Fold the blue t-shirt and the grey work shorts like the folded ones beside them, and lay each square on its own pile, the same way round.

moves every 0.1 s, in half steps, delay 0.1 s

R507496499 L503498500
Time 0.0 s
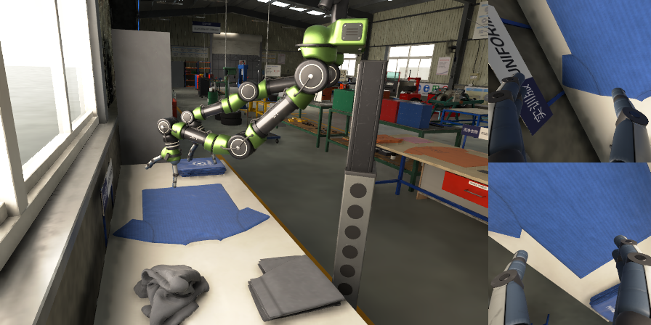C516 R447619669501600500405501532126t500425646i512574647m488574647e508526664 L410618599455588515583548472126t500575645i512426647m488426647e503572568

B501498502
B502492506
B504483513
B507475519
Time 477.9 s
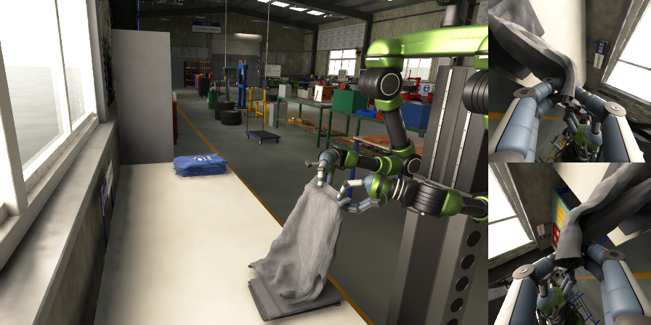C516 R569593510467551421535585540001t500491642i512510645m488509645e676590585 L579593483425551542448415509000t500508642i512490645m488492644e712590480

R517502504 L517502502498500501500
R521502503500500503500 L521502503498500504500
R522502505498500504500 L524502504
R522502505 L524504504498500504500
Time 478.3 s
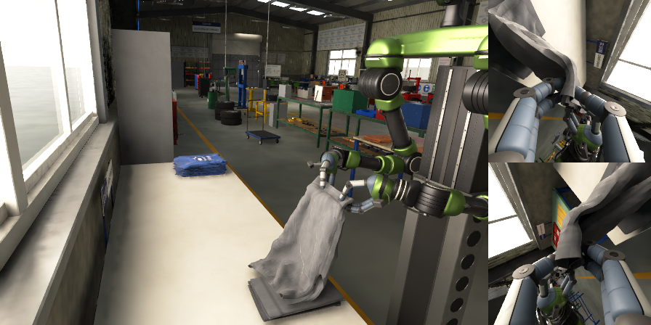C516 R572594510467550420534585540001t500491642i512510645m488509645e679588586 L582594483424550542449415510000t500508642i512490645m488492644e716588481

R522504505498500504500 L521504503
R517502504 L517502502
R513502503 L513502503
R507506502500500500500 L508506501
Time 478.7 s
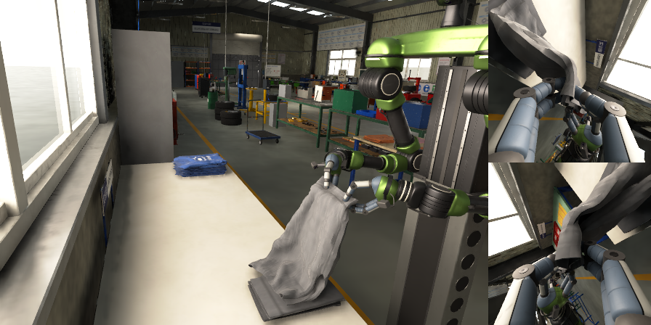C516 R575594511466549420533586539001t500491642i512510645m488509645e682586587 L585594484424550541450414510000t500508642i512490645m488492644e718586482

R503510500500500497500 L504510499502500499500
R502516499502500496500 L500516497502500496500
R500520497502500493500 L499520496
R497524497502500493500 L498526494502500493500
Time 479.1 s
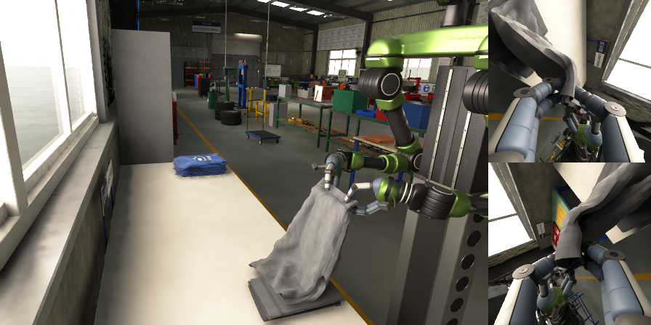C516 R575596511466550420534585540001t500491642i512510645m488509645e682586588 L585596484424550542449415510000t500508642i512490645m488492644e719586483

R496528495504500492500 L498528494502500490500
R493530495502500490500 L495530494504500489500
R492532494504500489500 L492532494504500489500
R491532495504500486500 L491532492504500486500
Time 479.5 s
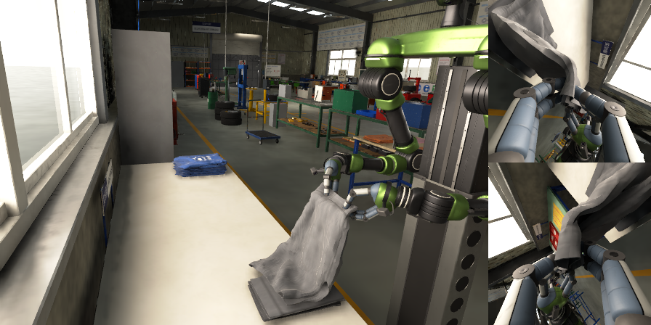C516 R575601510469553421539583541001t500491642i512510645m488509645e680587588 L584601483427553543444417508000t500508642i512490645m488492644e717587483

R489532493506500485500 L490532490506500485500
R485532491507500484500 L487532490506500482500
R481532490506500482500 L481532490506500482500
R475530489508500481500 L476530486506500479500
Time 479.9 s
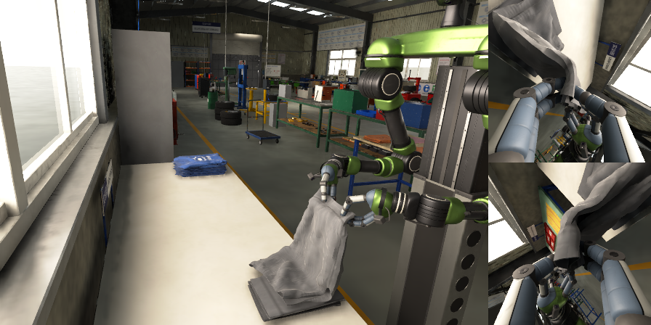C516 R573606509474558423545578543001t500492642i512510645m488509645e677589588 L583606482431558544438422506000t500508642i512490645m488492644e714589483

R470528489506500479500 L470530486506500479500
R466526487508500478500 L466526484506500479500
R464526485508502478500 L466526484506500479500
R466524487508502481500 L467524485506500479500
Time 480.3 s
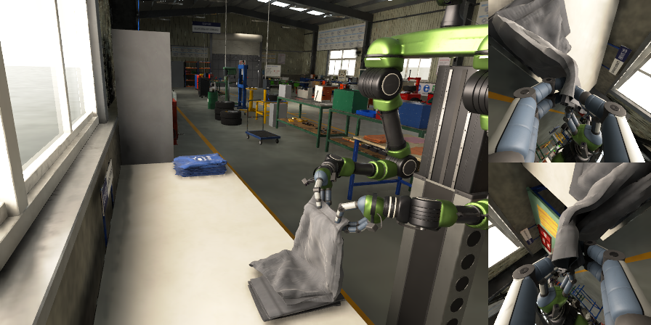C516 R568611506482564425554570546001t500492642i512510645m488509645e668594586 L577611479439564547429430503000t500508642i512490645m488492644e705594481

R467522488506500482500 L469522487508500481500
R468520490506500482500 L470520489506500482500
R468518490507500484500 L471518487504500483500
R471516490506500485500 L471516487504500486500
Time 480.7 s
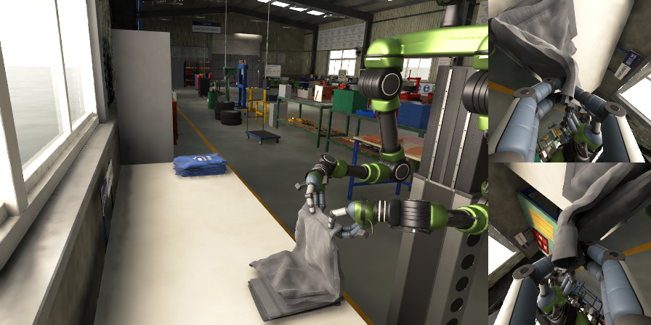C516 R563615505487567427560564548001t500492642i512510645m488509645e663597583 L573615477445568549423436501000t500508642i512490645m488492644e699597479

R472514492505500488500 L473514489504498486500
R475512492504500489500 L475512489505498488500
R479510494504500489500 L480510491504500489500
R482508494 L484508493502500490500
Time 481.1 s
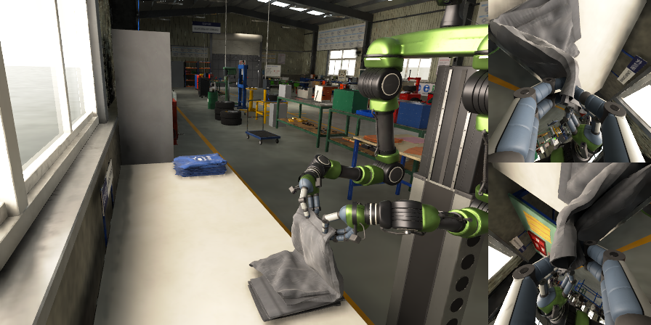C516 R559617503493570429565557550001t500492642i512510645m488509645e654600580 L568618476451570551418443499000t500507642i512490645m488492644e691600476

R486506496502500493500 L486506493502500493500
R490504498 L492504496
hold
hold
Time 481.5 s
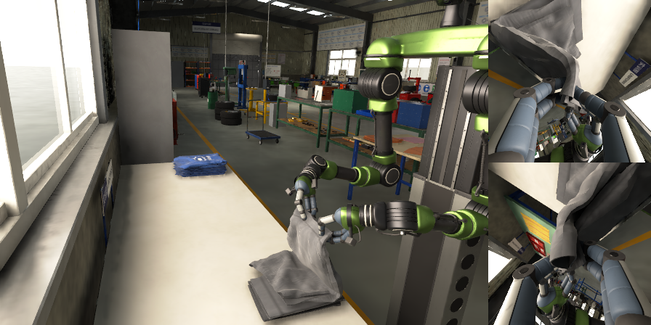C516 R557618502495571430567555551001t500492642i512510645m488509645e652600579 L566619475453571552416446499000t500507642i512490645m488492644e688600475

hold
hold
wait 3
R497502500500500497500 L496502498500500497500
R490506498503500495500 L489506496501500494500
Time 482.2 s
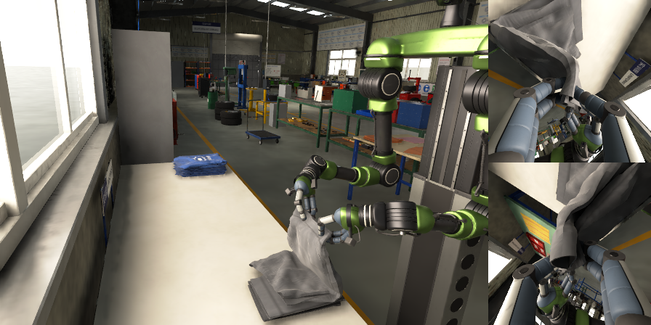C516 R556619502495571430567554551001t500492642i512510645m488509645e651601579 L566619475453572552416446499000t500507642i512490645m488492644e687601475

R483510496504500492500 L484510493504500492500
R476514493504500489500 L477514491504500489500
R472518492505500488500 L473518489505500488500
R470520491504502486500 L471522490504500486500
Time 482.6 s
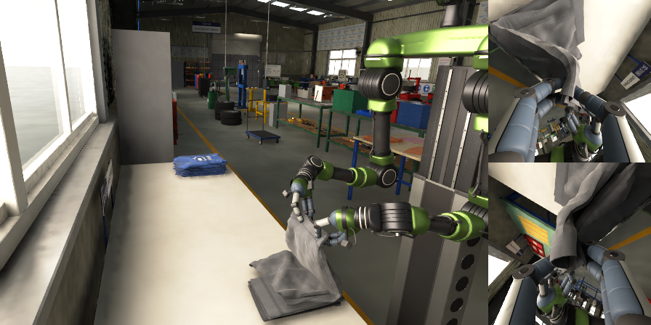C516 R553621501499573432570549552001t500492642i512510645m488509645e646602577 L563621474457573553413451498000t500507642i512490645m488491644e682602473

R468524490506502485500 L470524489504500486500
R468526490506500485500 L469524487506500485500
R467528488506500482500 L467528488506500482500
R464530488506500482500 L466530487506500482500
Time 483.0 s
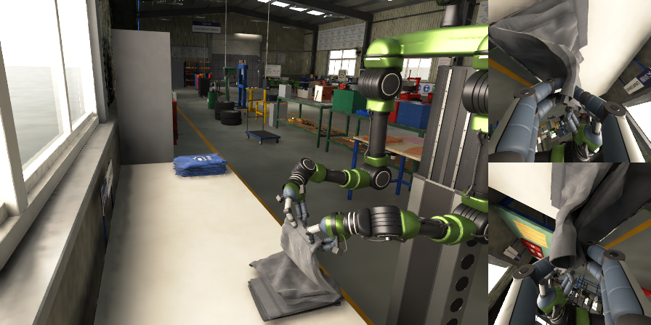C516 R549625499505574433573543553000t500492642i512510645m488509645e640603575 L558625472462574555410457497000t500507642i512490645m488491644e677603471

R463532489506500482500 L463532486506500482500
R463534489506500482500 L463534486505500481500
R463536489508500481500 L463536486506498479500
R464538488508500481500 L464538485506500479500
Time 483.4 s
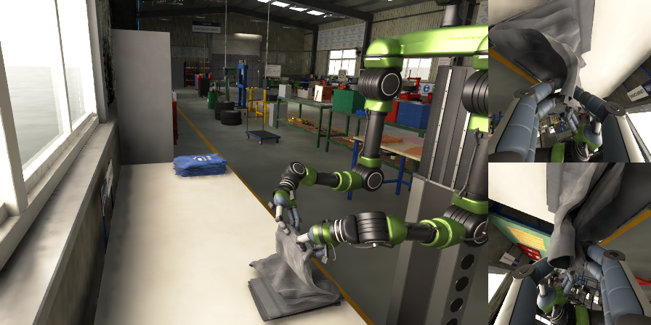C516 R542631497514576436577532555000t500492642i512510645m488509645e629603571 L551631470471576558405468495000t500507642i512490645m488491644e665603467

R464538488508500481500 L464540485506500479500
R464540488508500481500 L464540485508500481500
R464542488508500481500 L466542487508500481500
R465544490508502481500 L467544488505500481500
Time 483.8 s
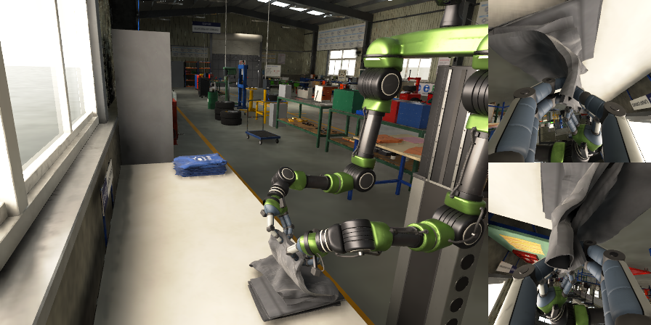C516 R536638495522576439580521556000t500492642i512510645m488509645e619602568 L546638468480576562402479494000t500507642i512490645m488491644e655602463

R465544490508502481500 L467544488505498481500
R467542491508500481500 L469544487505498481500
R470542491506500482500 L470542489506500482500
R471540493506500482500 L470540489506500482500
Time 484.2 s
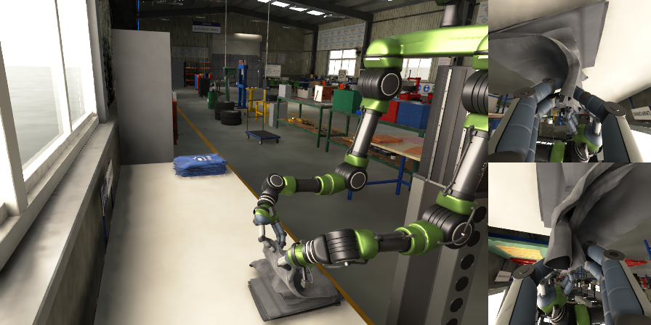C516 R531645493530576442582510556000t500492642i512510645m488509645e610601564 L540645466488576564401490493000t500507642i512490645m488491644e646601460

R472540492506500485500 L473538489504500483500
R472538492506500485500 L475538489506500485500
R475536492505500488500 L477536491504500486500
R476534493505500488500 L480534491504500486500
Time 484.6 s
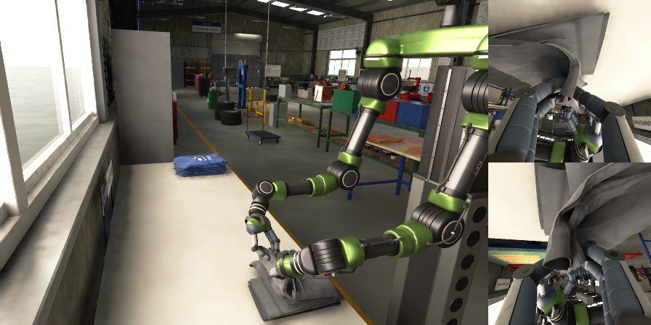C516 R526652491537574445582501557000t500492642i512510645m488509645e601598561 L536652464495574567400499494000t500507642i512490645m488491644e637598457

R481530495505500488500 L481530492503500487500
R483528496504500489500 L484528493502500490500
R485524497504502492500 L485524494504498492500
R487520497502502493500 L488520495502498493500
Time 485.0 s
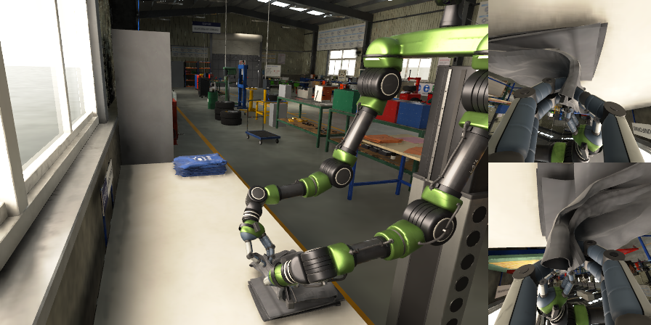C516 R523657490542573446582494557000t500492642i512510645m488509645e594595559 L533657463500573568400506494000t500507641i512490645m488491644e630595455

hold
hold
hold
hold
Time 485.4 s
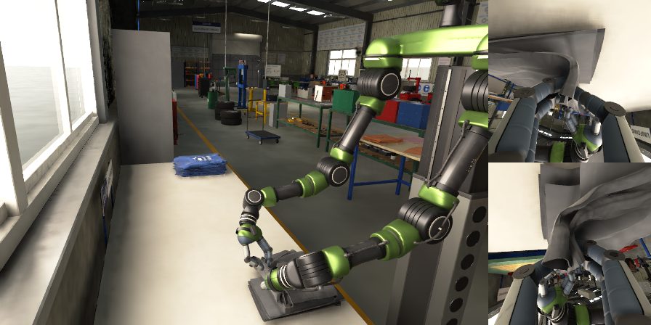C516 R522658490543573447582492556000t500492642i512510645m488509645e592594558 L532659463501573568401508493000t500507641i512490645m488491644e628594454

hold
R498502501500500500500 L502502499
R497506500502500499500 L499508498502500499500
R494512499 L497512497500500497500
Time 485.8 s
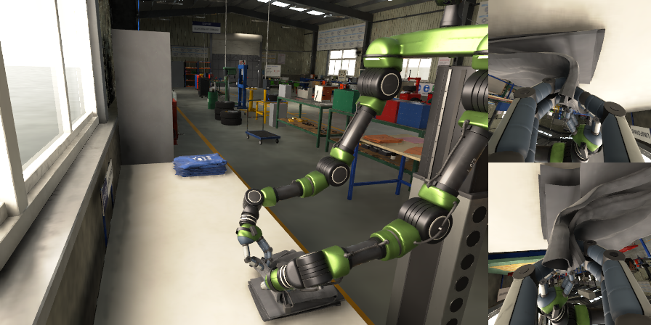C516 R522659490543573447582492556000t500492642i512510645m488509645e591594558 L532659463501573568401508493000t500507641i512490645m488491644e628594454

R494516499502500496500 L495516497502500496500
R492520499 L493520495
R492522499502500496500 L491522495502500496500
R490522498502500496500 L493522495502500496500
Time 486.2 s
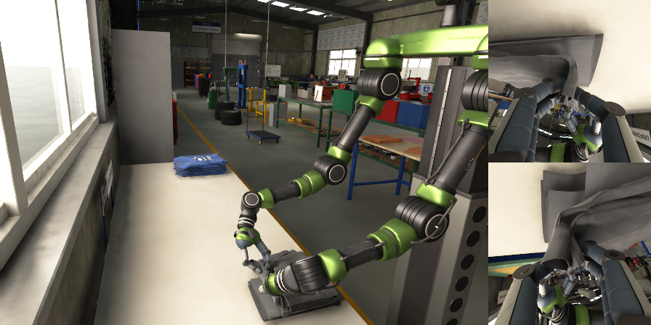C516 R521662490545572447582490556000t500492641i512510645m488509645e588592557 L530662462503572569401510493000t500507641i512490645m488491644e625592453

R493520498 L493520495502500496500
R493516498500500497500 L496518495
R497514500 L496514495500500497500
R497508500502500499500
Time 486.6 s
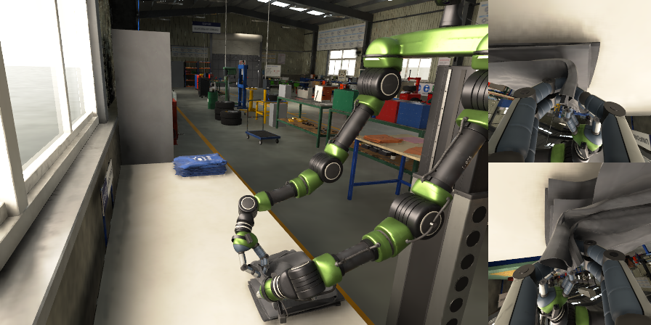C516 R519665489547571448582487556000t500492641i512510645m488509645e583589555 L529666462504571570401513494000t500507641i512490645m488491644e619589450

hold
hold
R503498503 L503498500
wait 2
R498496501498500504500t500522487 L500496500498500504500t500478487
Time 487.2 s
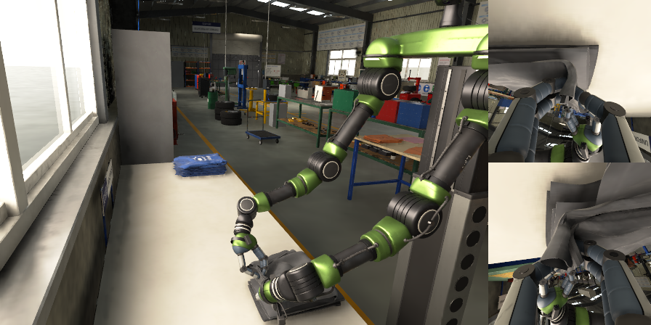C516 R519666489547572448582487556000t500492641i512510645m488509645e582588554 L529666462505571570401513494000t500507641i512490645m488491644e618588450

R497494500497500505500t500516492i500486493m500485493 L497496500497500505500t500484492i500515493m500513494
R496494498496500508500t500501500i500498499m500498499 L496494498496500508500t500499500i500502499m500501499
R496494498498500510500t500490503i500507501m500507501 L494494499496500508500t500510504i500494502m500492502
R495494497498500510500t500483504i500513502m500514502 L494494499498500510500t500517504i500487502m500486502
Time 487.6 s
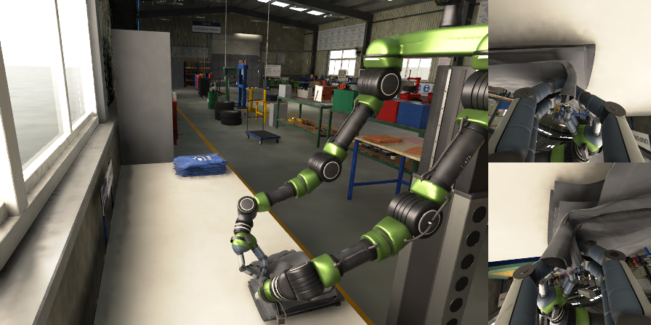C516 R518666488545573447582490556005t500490643i512512645m488511645e583588555 L528666461502573569401510493004t500510643i512488646m488489645e619589451

R495494497498500510500t500487504i500509502m500510502 L494494499498500510500t500513503i500492501m500490502
R495494497495500509500t500488502i500511501m500512501 L494494499498500510500t500514501i500489500m500488501
R495492497495500509500t500496500i500504500m500504500 L493492498498500510500t500504500i500497500m500497500
R495492497495500509500t500493499i500508499m500507499 L492492499496500511500t500507500i500492500m500493500
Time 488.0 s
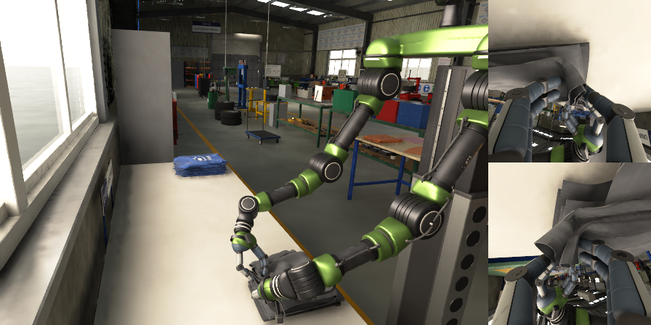C516 R517665488541574446582496557033t500474646i512524647m488524647e584589555 L526665461499574568400504493033t500526646i512476647m488476647e620589451

R495492497498500510500t500498500i500503500m500502500 L494494499496500511500t500502500i500496500m500497500
R495494497498500510500t500493500i500508500m500507500 L494494499496500508500t500507500i500492500m500492500
R495494497498500510500t500497500i500504500m500504500 L494494499496500508500t500503500i500497500m500497500
R495494497496500511500t500493500i500508500m500508500 L493494501498500510500t500507500i500493500m500492500
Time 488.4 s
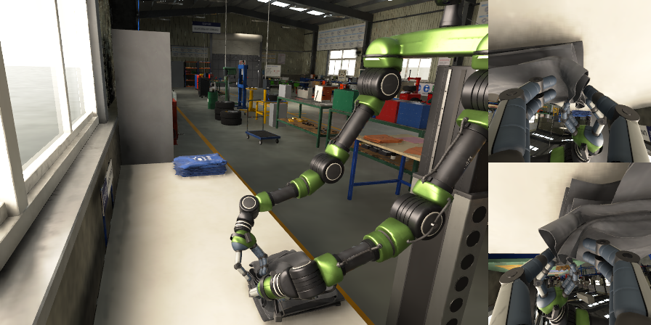C516 R515664487537575445582501557045t500468646i512530647m488530647e585590555 L525664461495575566400499493044t500532646i512470647m488470647e621590451

R495494497i500505500 L494494499498500510500
R497496497498500507500
R499496498
hold
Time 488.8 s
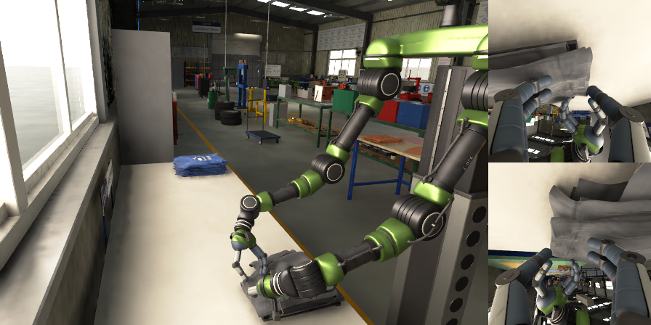C516 R514664486534576444582505557054t500464646i512535647m488535647e586590555 L524664460492575565400495493054t500536646i512465647m488465647e622590452

Li500499500
L501498502
hold
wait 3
R504496502
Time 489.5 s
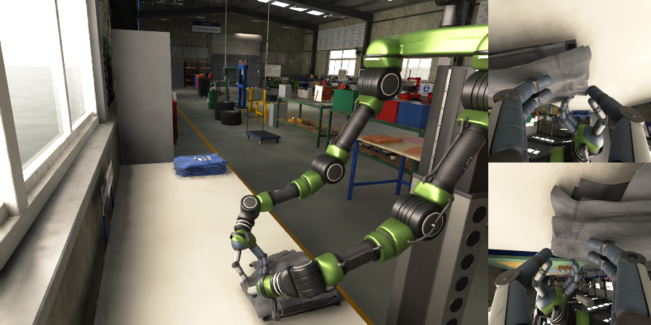C516 R514664486534576444582505557054t500464646i512535647m488535647e586591555 L523664460492575565400495493055t500536646i512465647m488464647e622590452

L503496503
hold
hold
L503498500
